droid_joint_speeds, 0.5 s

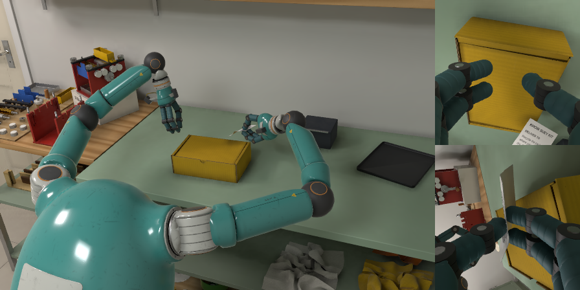R joints 96 72 -45 86 -56 51 -41, 658 -121 144, 34 83 -43, -15 -40 -90, 0, tips 0 -8 145, 12 5 146, -12 6 145. L joints 121 53 -50 69 -78 107 61, 593 118 148, -5 -29 -96, 98 17 -11, 26, tips 0 22 145, 12 -21 146, -12 -21 146. Torso joints 330. Base. Camera -698 -751 942, 76 42 -49, 45 -89 -7

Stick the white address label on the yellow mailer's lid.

[0.24, -0.37, -0.05, -0.39, 0.26, 0.60, -0.46, 1.00, 0.000, 0.000, 0.000, 0.000, 0.000, 0.000, 0.000, 0.000, 0.000, 0.02, -0.05, -0.01, -0.02, -0.02, -0.02, 0.02, 0.79, 0.000, 0.000, 0.000, 0.000, 0.000, 0.000, 0.000, 0.000, 0.000, -0.004, 0.000, 0.000, 0.000]
